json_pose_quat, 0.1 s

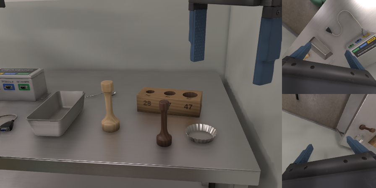R 866 -303 301, 0 0 -100, 0 100 0, 110. L 573 289 281, 0 0 -100, 0 100 0, 110. Camera 621 -559 396, 39 84 -38, 90 -44 -4
{"right": {"position": [0.866, -0.303, 0.301], "rotation": [0.001, 0.000, -1.000, 0.001], "gripper": 0.110}, "left": {"position": [0.573, 0.289, 0.281], "rotation": [0.001, 0.000, -1.000, 0.000], "gripper": 0.110}}

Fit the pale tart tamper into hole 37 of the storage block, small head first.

{"right": {"position": [0.866, -0.303, 0.300], "gripper": 0.070}, "left": {"position": [0.573, 0.289, 0.280]}}
